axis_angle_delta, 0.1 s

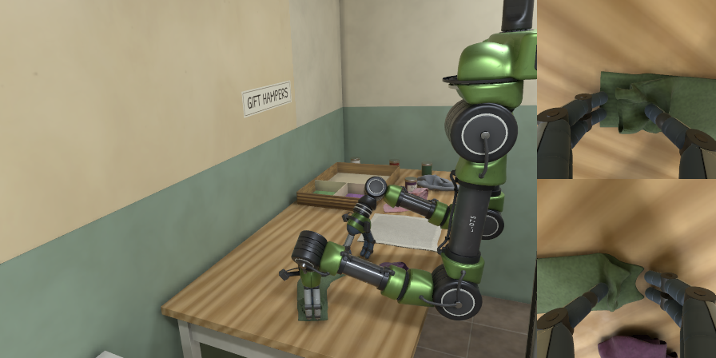R 448 -98 802, 3 5 -100, -48 -88 -6, 45, tips 0 -32 145, 12 31 147, -12 31 147. L 470 234 801, 3 -5 -100, 44 -90 6, 46, tips 0 32 145, 12 -31 147, -12 -32 147. Base. Camera 20 1164 1500, 49 -82 -29, -87 -49 -8

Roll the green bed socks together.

right position: -0.1 -0.3 0.0; rotation: -0.87 0.50 0.01 4.4; gripper: 4.5; thumb: 0.0 -0.1 0.0; index: 0.0 0.1 0.0; middle: 0.0 0.0 -0.1
left position: -0.2 0.3 -0.1; rotation: 0.89 0.46 0.00 4.4; gripper: 4.7; thumb: 0.0 0.0 0.0; index: 0.0 -0.1 -0.1; middle: 0.0 -0.1 0.0
base: 0.0 0.0 0.0
